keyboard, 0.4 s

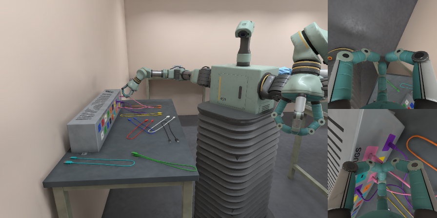R -313 380 1558, -64 77 1, 77 64 -6, 0, tips 0 -6 133, 8 2 131, -5 2 133. L 322 217 467, -21 93 -32, -50 -38 -78, 12, tips 0 14 132, 12 -7 132, -12 -7 133. Base. Camera 487, 0 30 95, 100 2 0

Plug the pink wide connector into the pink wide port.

R> a4 f1 s1 z18
